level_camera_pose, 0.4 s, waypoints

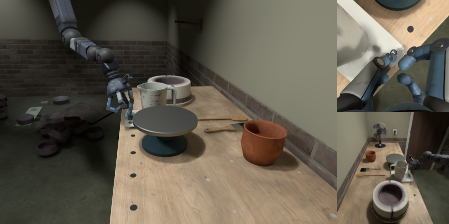R -159 369 841, 39 87 -31, -92 36 -16, 7, tips 0 0 147, 23 0 108, 0 23 108, -23 0 108. Base. Camera 1229, 1 39 92, 100 -3 0
R460592460539587469408536484007t500500500i500500500m500500500r500500500 B500500500

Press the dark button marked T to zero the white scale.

R462599459539587469408536484007t500500499
